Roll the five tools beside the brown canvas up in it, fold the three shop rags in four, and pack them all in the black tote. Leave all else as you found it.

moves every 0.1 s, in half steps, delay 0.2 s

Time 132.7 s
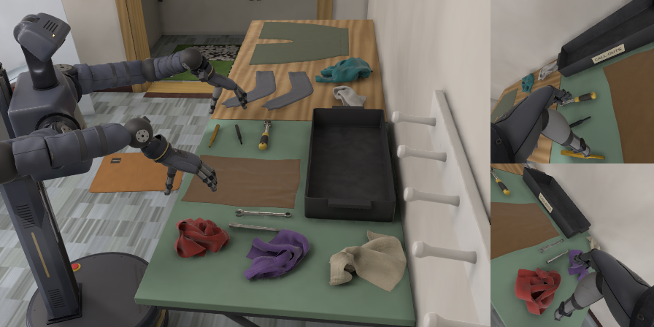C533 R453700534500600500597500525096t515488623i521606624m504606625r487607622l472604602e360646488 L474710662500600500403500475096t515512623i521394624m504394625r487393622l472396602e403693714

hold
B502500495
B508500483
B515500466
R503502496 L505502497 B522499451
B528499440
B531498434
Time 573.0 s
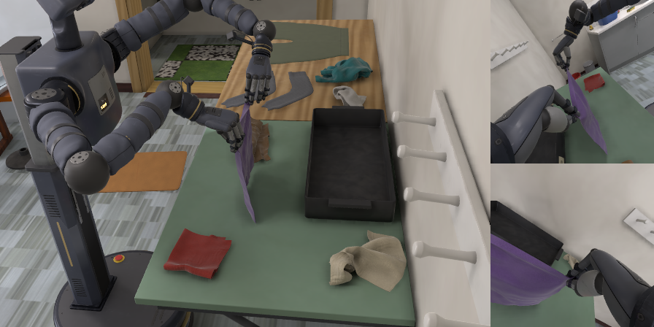C533 R486679555528596506595473486000t513544624i522550626m502548624r487547622l472549609e408653486 L496679620481596481506521598000t512453623i522449626m508444628r487453622l473451610e452624703

R553474493499500494500 L555474493
R553480491 L553482493500500498500
R544488493 L544490493499500496500
R534494495 L534494495
R519496498 L517496497500500498500
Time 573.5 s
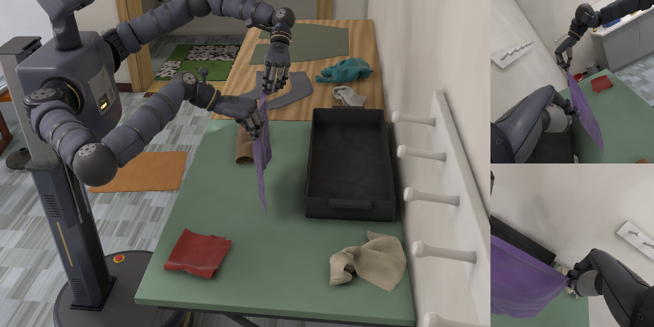C533 R500671553535594505593466486000t513544624i522550626m502548624r487547622l472549609e413650489 L510671618479596481506521598000t512453623i522449626m508444628r487453622l473451610e457626689

hold
hold
hold
hold
hold
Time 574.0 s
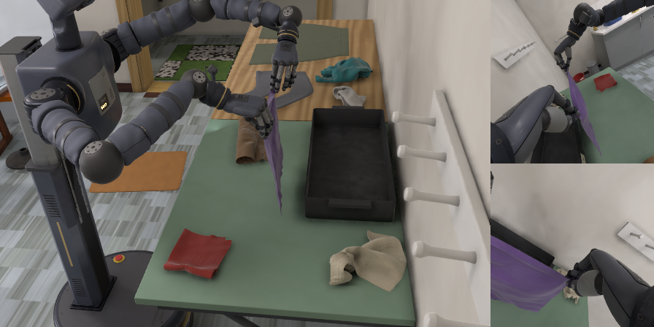C533 R505670552535594505593466486000t513544624i522550626m502548624r487547622l472549609e415650491 L515670617481596481506521598000t512453623i522449626m508444628r487453622l473451610e459627684

L502500502
L502500502
hold
hold
hold
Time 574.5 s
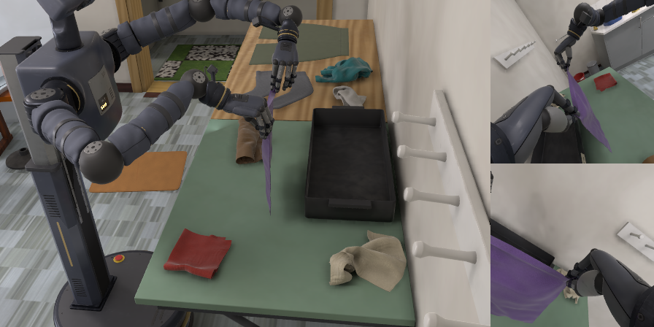C533 R505670552535594505593466486000t513544624i522550626m502548624r487547622l472549609e415650491 L515670617481596481506521598000t512453623i522449626m508444628r487453622l473451610e459627684

hold
hold
hold
hold
hold
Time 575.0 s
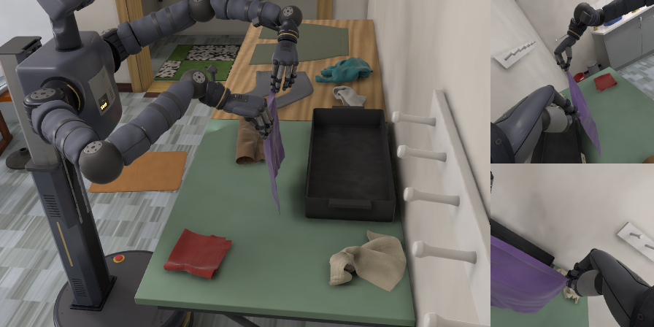C533 R505670552535594505593466486000t513544624i522550626m502548624r487547622l472549609e415650491 L515670617481596481506521598000t512453623i522449626m508444628r487453622l473451610e459627684

hold
hold
hold
hold
hold
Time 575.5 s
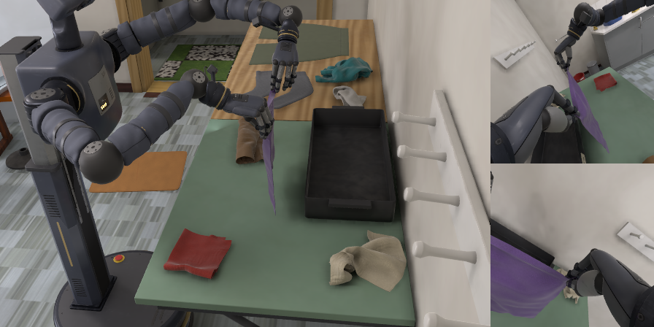C533 R505670552535594505593466486000t513544624i522550626m502548624r487547622l472549609e415650491 L515670617481596481506521598000t512453623i522449626m508444628r487453622l473451610e459627684

hold
hold
hold
hold
hold
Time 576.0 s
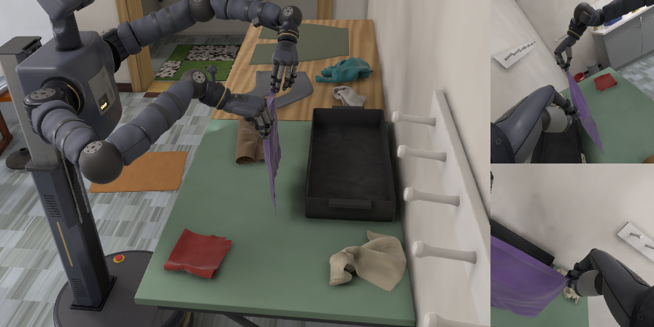C533 R505670552535594505593466486000t513544624i522550626m502548624r487547622l472549609e415650491 L515670617481596481506521598000t512453623i522449626m508444628r487453622l473451610e459627684

hold
hold
hold
hold
hold
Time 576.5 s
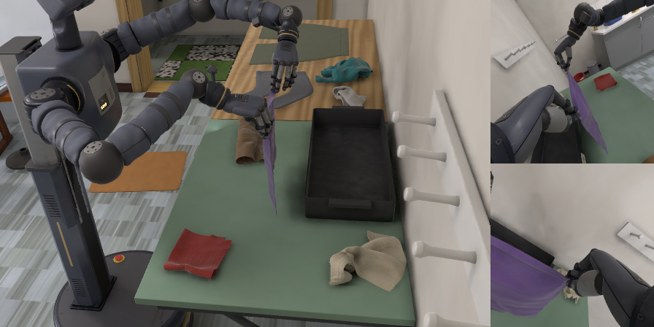C533 R505670552535594505593466486000t513544624i522550626m502548624r487547622l472549609e415650491 L515670617481596481506521598000t512453623i522449626m508444628r487453622l473451610e459627684

hold
hold
hold
R511512498 L511510498500498498500
R521526496 L521524496501498496500
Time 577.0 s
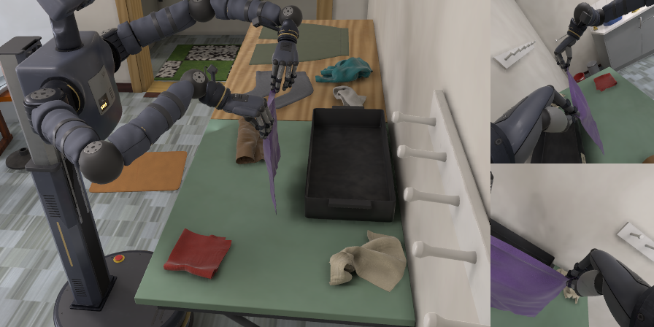C533 R505670552535594505593466486000t513544624i522550626m502548624r487547622l472549609e415650491 L515670617481596481506521598000t512453623i522449626m508444628r487453622l473451610e459627684

R524540495 L524540495499498494500
R517548495502500502500e500514500 L517548495500498492500
R502550500503500507500 L500550500500498490500
R485550503502500511500 L481550504499498485500
R472548504501500513500 L468548508499496485500
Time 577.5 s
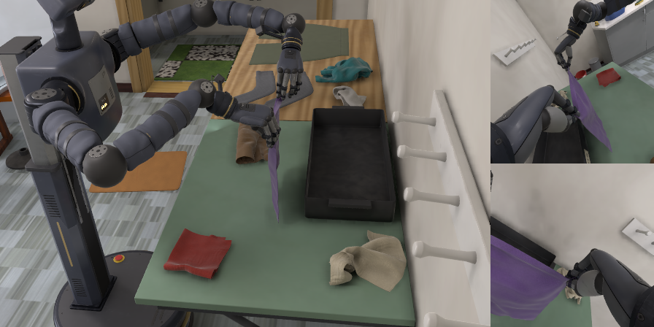C533 R509679551534594506593467486000t513544624i522550626m502548624r487547622l472549609e416654492 L520679616486597481506520598000t512453623i522449626m508444628r487453622l473451610e460632684

R468542506502500511500 L464544507499496487500
R464540505502500511500 L462540506
R460538506502500509500 L458536505499500496500
R456534505502500509500 L454534507e484496536
R452530506500500510500 L449532508500500498500
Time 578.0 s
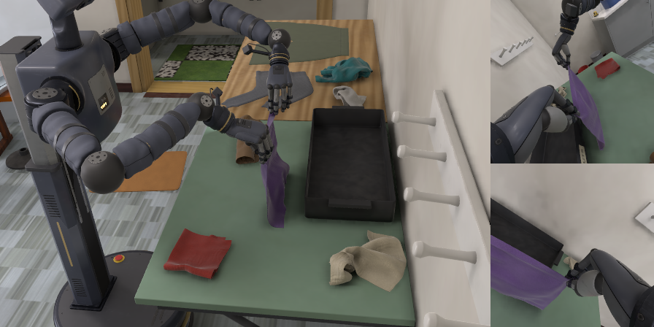C533 R502690553525597507596477486000t513544624i522550626m502548624r487547622l472549609e414657491 L512690617496598480506521598000t512453623i522449626m508444628r487453622l473451610e457632696

R449530508500500510500e484500488 L449530508500498498500
R449530508502500509500 L449530510
R451530508502500509500 L451530508
R454530507502500511500 L451530508500502502500
R454530507500500510500 L451530508499502504500
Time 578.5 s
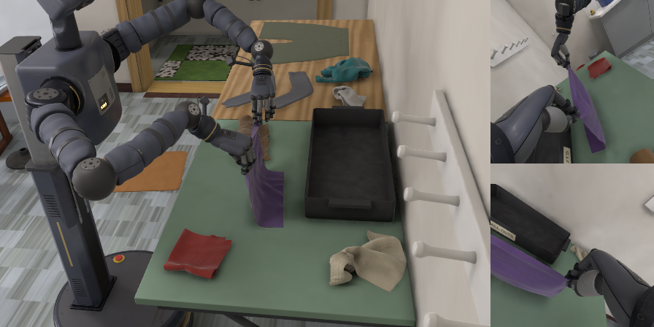C533 R489699555517598508598484485000t513544624i522550626m502548624r487547622l472549609e410659488 L499699619498598480505520598000t512453623i522449626m508444628r487453622l473451610e452631705

R454530507500500510500 L453530509501502506500
R452528506502500509500 L453528509501502506500
R452526506502500509500 L452526506501500506500
R456524507500500508500 L454524507501500506500
R460522506500500508500 L460522506
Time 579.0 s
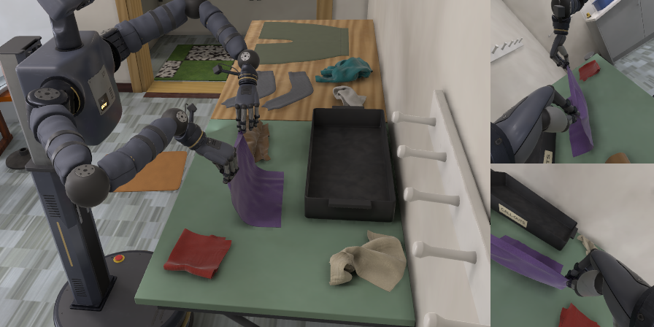C533 R476707557508599510599493485000t513544624i522550626m502548624r487547622l472549609e405662485 L486707621494598480506521598000t512453623i522449626m508444628r487453622l473451610e450633711

R468518506501500506500e493496494 L468518506499500504500
R477512503501500504500e495496497 L474514505
R487504501 L485506503
hold
L500500500502502500500
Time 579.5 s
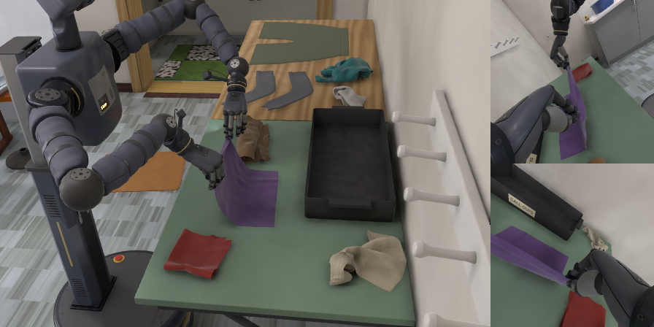C533 R466713558502599510599499485000t513544624i522550626m502548624r487547622l472549609e403663484 L475713623491597479505521598000t512453623i522449626m508444628r487453622l473451610e447635715

R500500500
L502500500500500500500
hold
hold
R515500499501498504500 L511502498498500500500
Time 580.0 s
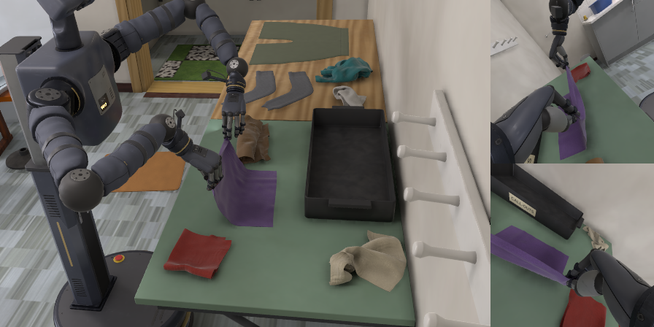C533 R465713558502599510599499485000t513544624i522550626m502548624r487547622l472549609e403663484 L475713623490598480506521598000t512453623i522449626m508444628r487453622l473451610e448634715

R531502496501498506500 L523506497496500501500
R546506493500498508500 L533512497494500501500
R553510491502496511500 L542514497494500501500
R555512491502496511500 L544518495492500500500
R553516491500498508500 L540522494492500500500
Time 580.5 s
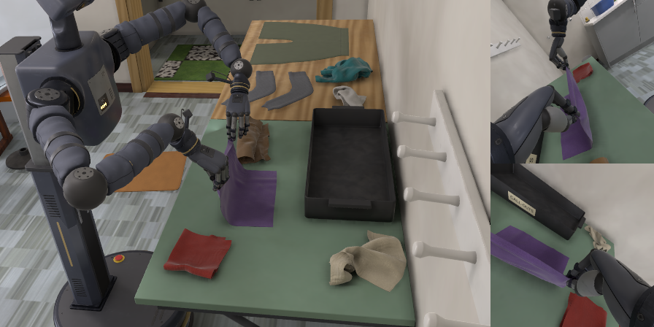C533 R472714557497599511599505486000t513544624i522550626m502548624r487547622l472549609e407663486 L481715622490597477506524597000t512453623i522449626m508444628r487453622l473451610e450640713

R551524492500498508500 L540528496492500500500
R548530494502498511500 L540530496492502500500
R546534493502500511500t507536479e532506525 L540534496492502500500
R544536493500500508500e530506525 L538534496492500500500
R544538493500498508500 L536536495490500500500
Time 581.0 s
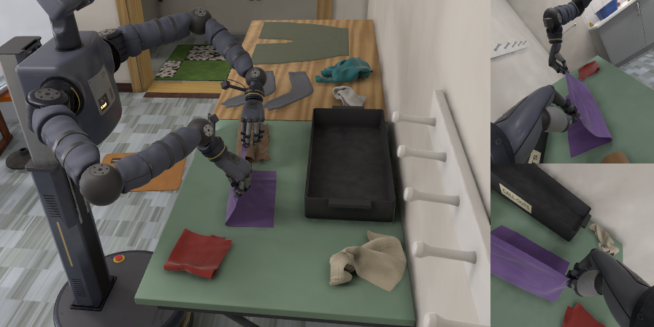C533 R485719555488598512598514489000t513544624i522550626m502548624r487547622l472549609e413665491 L491721620489595470507531595000t512453623i522449626m508444628r487453622l473451610e453649709

R542540495500498508500 L536536495490500498500
R540542494500498508500 L533538497490500498500
R536544493500498508500 L531540496490498498500
R532546494501500506500 L527542498492498498500
R525546497501500506500 L521542498492500498500
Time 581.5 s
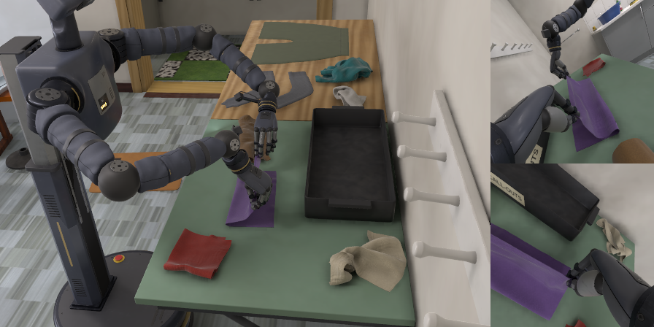C533 R497731554478597512597524491000t513544624i522550626m502548624r487547622l472549609e422669500 L502732619489592461507540592000t512453623i522449626m508444628r487453622l473451610e456664701

R521544498501500506500 L517540497492498498500
R517542497501500506500 L515538499492498498500
R511536498501500506500 L508532500
R506526499 L504524499496500499500
R502514500 L502512498
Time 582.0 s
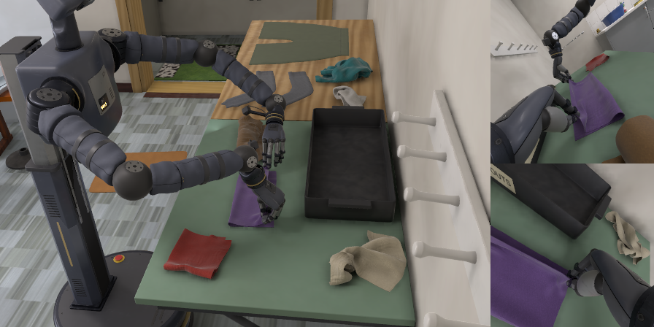C533 R503742553472595513595530491000t513544624i522550626m502548625r487547622l472549609e426674506 L507741618491589455507546589000t512454623i522450626m508444628r487453622l473451610e457673695

hold
L500498500
hold
hold
hold
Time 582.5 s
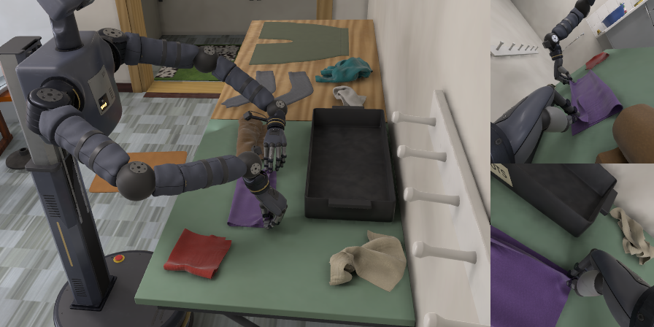C533 R504746553470595513595531491000t513544624i522550626m502548624r487547622l472549609e427675508 L507745618491588453507547588000t512454623i522450626m508444628r487453622l473451610e456676692

R496484499e498486491 L498486500502500500500
R492466500499500496500e495478483 L496472501
R485450501499500494500e489474475 L492458500504500499500
R481442502499500494500 L487452501506500499500
R477442503500500492500 L483448503506500501500
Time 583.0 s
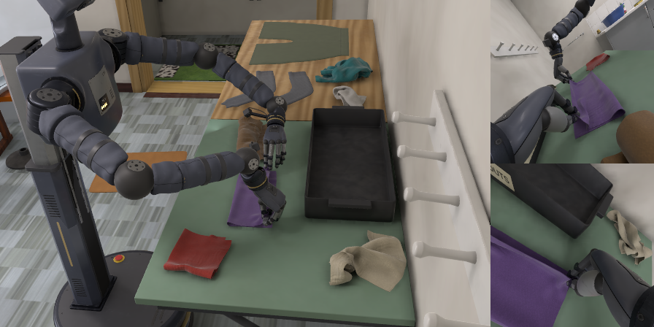C533 R503741553472595513595529491000t513544624i522550626m502548624r487547622l472549609e426673506 L507741618491589455507546589000t512454623i522450626m508444628r487453622l473451610e457674694

R472446504500500492500 L479452502506500501500
R471448504500500492500 L477452503508500502500
R467450503500502492500 L472454504508500502500
R460452506498502491500 L467452503508500502500e492444527
R456452507498502491500 L458452505510500502500
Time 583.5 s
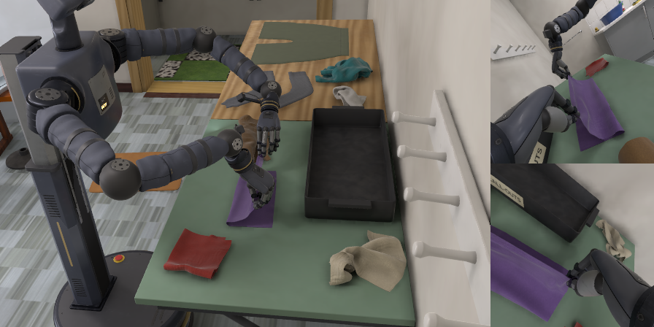C533 R496726554480597512597521491000t513544624i522550626m502548624r487547622l472549609e421667498 L502728619490591461507540591000t512453623i522449626m508444628r487453622l473451610e456662702

R453456509500500490500 L452454506510500500500
R449464508500500490500e469482473 L448464505508500500500
R445474507500502492500 L445478507508500502500
R443484508500502492500 L445490509508500502500
R441492510498502491500 L443498508508500500500
